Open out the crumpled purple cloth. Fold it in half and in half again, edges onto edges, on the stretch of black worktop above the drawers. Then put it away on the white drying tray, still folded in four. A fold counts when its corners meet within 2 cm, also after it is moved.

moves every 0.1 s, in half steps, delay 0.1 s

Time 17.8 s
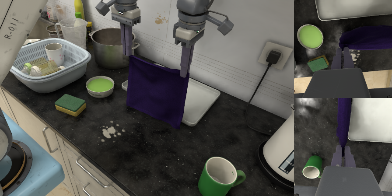C539 R532582378507600506560491580004e475493330 L489584407504600501580498439002e420504378

hold
hold
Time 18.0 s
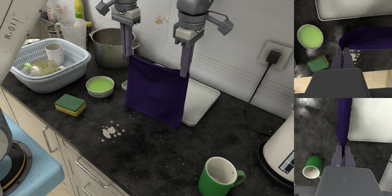C539 R532582378507600506560491580004e475493330 L489584407504600501580498439002e420504378

hold
hold
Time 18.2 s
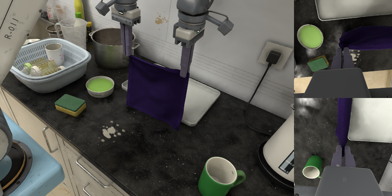C539 R532582378507600506560491580004e475493330 L489584407504600501580498439002e420504378

hold
hold
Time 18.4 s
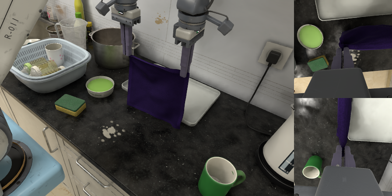C539 R532582378507600506560491580004e475493330 L489584407504600501580498439002e420504378

hold
R497510496 L495510493
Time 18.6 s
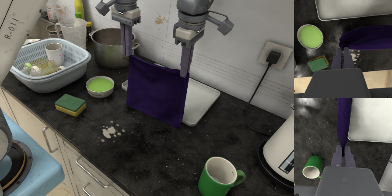C539 R532582378507600506560491580004e475493330 L489584407504600501580498439002e420504378

R493520491 L488522486
R487532482498502502500 L480536475500500502500
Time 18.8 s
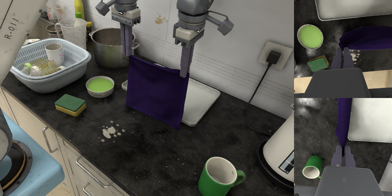C539 R532583378507600506560491580004e475493330 L488585406504600501580498439002e420503378

R482538476497502505500 L472544466498500502500
R474540466495502505500 L467546459
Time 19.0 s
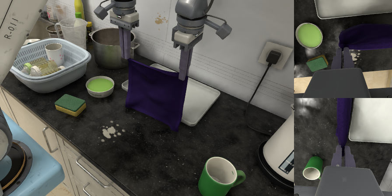C539 R531586377507600506560491579004e475493330 L487588404503600502580498440002e419502377

R467540457495500507500 L462544451498500502500
R459540448495500505500 L457546444499500504500
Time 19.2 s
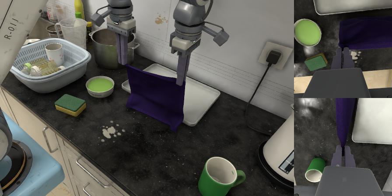C539 R529590374505600504561494579004e475492329 L484592401503600501580498440002e418501375

R454544440495500507500 L452548437
R449558435495500505500 L447560433
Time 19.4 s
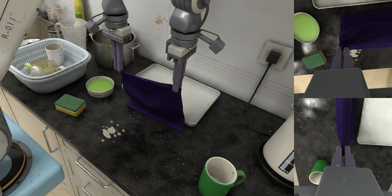C539 R525593369504600503561496579004e474491328 L480596396502600501580499440002e417499373

R446570429495500505500 L444566428498500502500
R444580428497500505500 L442576428
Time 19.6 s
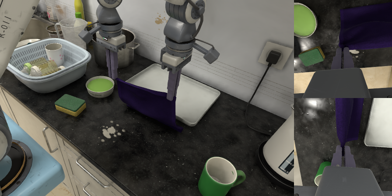C539 R521598364502600501561498580004e473490326 L476601390501600501580500440002e416498371

R444588428 L444580428
R449592431 L446584429
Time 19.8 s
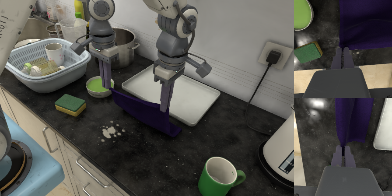C539 R517605358501600500561499580004e474490326 L471607384500600500580500440002e416497369

R452596437 L449586433
R457598442 L452586439
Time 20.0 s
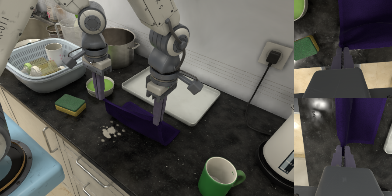C539 R512612352500600500561500580004e476492326 L467614378500600500580500440002e418498367

R459596446 L455584442
R462588451 L459578448
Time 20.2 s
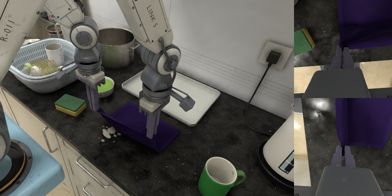C539 R509621347500600500561500580004e479494327 L463622373500600500580500440002e420500365

R467576457 L464570453
R470564462 L470562460
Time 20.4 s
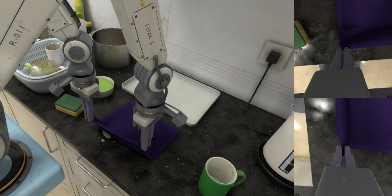C539 R506628343500600500561500580004e483497328 L460628369500600500580500440002e423502363

R475554468500500500510 L473554468500500500507
R480536475500500500505 L480538477
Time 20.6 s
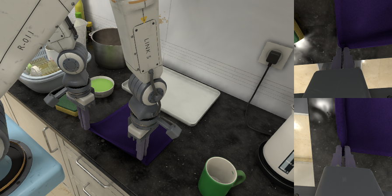C539 R503634340500600500561500580006e486500329 L457633365500600500580500440002e425504361

R485520480500500500512 L486522488500500500517
R488506486 L490506498
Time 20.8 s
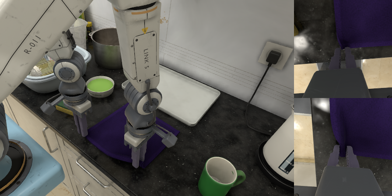C539 R502637338500600500561500580010e488501329 L456637363500600500580500440022e426506361

R490500487500500500511 L488498504500500500509
R493494491 L491492505500504500500
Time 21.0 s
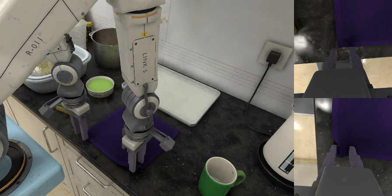C539 R501637337500600500560500580035e488501329 L455637363500600500580500440035e426506361

R497486494 L495486505500508500500
R500472498 L499474504500526500500
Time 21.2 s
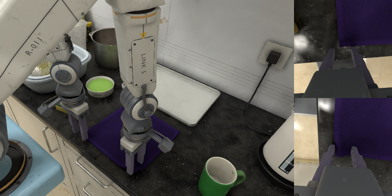C539 R500637336500600500561500580035e488501328 L454637364500600500579500439035e425505361

R500460500 L498462502500546500500
R498458500 L498458500500566500500
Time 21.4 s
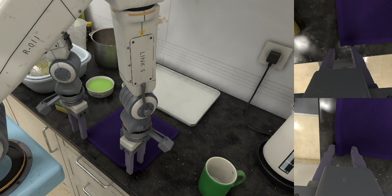C539 R500634336500600501560499580035e485498327 L454634364500600500575500433035e424503361

R498462500 L500460500500578500500
R498470498 L502468500500584502500
